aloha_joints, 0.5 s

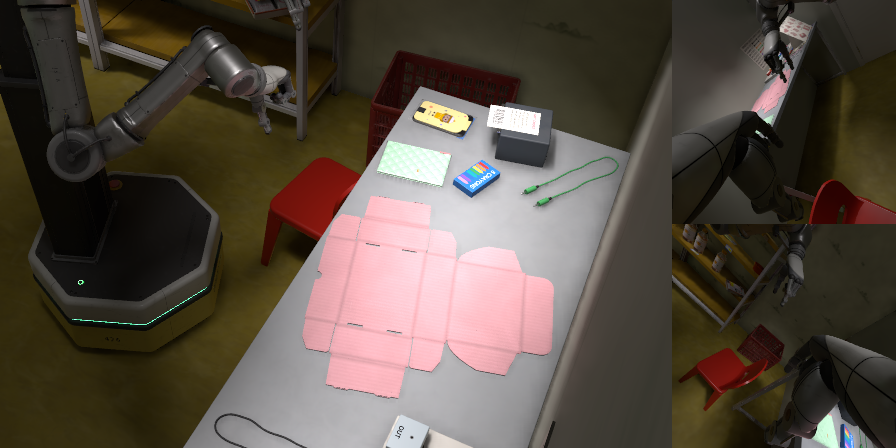R joints 5 34 -6 131 61 -83 -35, 498 -239 984, 20 6 -98, 34 93 13, 55, tips 10 0 134, 16 97 136, 6 47 80, -11 43 71. L joints 11 25 -22 133 44 -84 -24, 498 117 984, 20 -5 -98, -33 93 -12, 56, tips 10 0 134, 16 -99 135, 7 -47 80, -11 -44 71. Torso joints 850. Base. Camera 689 -1596 2152, -2 67 -74, 100 7 3
[0.199, 0.430, -0.391, 2.316, 0.767, -1.460, -0.416, 0.54, 0.010, 0.000, 0.134, 0.016, -0.099, 0.135, 0.007, -0.047, 0.080, -0.011, -0.044, 0.071, 0.092, 0.587, -0.100, 2.285, 1.064, -1.444, -0.617, 0.54, 0.010, 0.000, 0.134, 0.016, 0.097, 0.136, 0.006, 0.047, 0.080, -0.011, 0.043, 0.071, 0.850, 0.000, 0.000, 0.000]

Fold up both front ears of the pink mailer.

[0.202, 0.429, -0.393, 2.313, 0.765, -1.461, -0.416, 0.27, 0.014, -0.020, 0.122, 0.016, -0.078, 0.123, 0.007, -0.047, 0.080, -0.011, -0.044, 0.071, 0.092, 0.588, -0.098, 2.282, 1.066, -1.443, -0.620, 0.26, 0.015, 0.021, 0.122, 0.017, 0.077, 0.123, 0.006, 0.047, 0.081, -0.011, 0.043, 0.071, 0.850, 0.002, -0.004, -0.001]
